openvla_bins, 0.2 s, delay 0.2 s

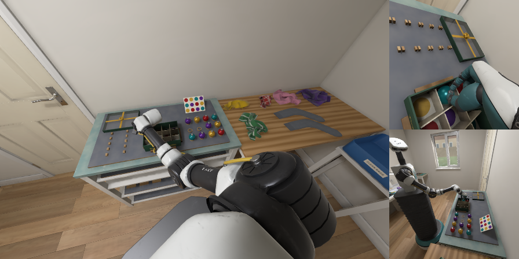R -293 31 826, 0 66 75, -79 -46 41, 0, tips 15 36 124, 16 57 125, 7 45 63, -10 42 56, -22 42 51. Base. Head -42 49. Camera 717, 0 -66 -75

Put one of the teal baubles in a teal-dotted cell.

128 128 128 128 128 128 5 128 122 130 127 135 130 128 128 128 128 127 128 128 128 128 128 128 128 128 128
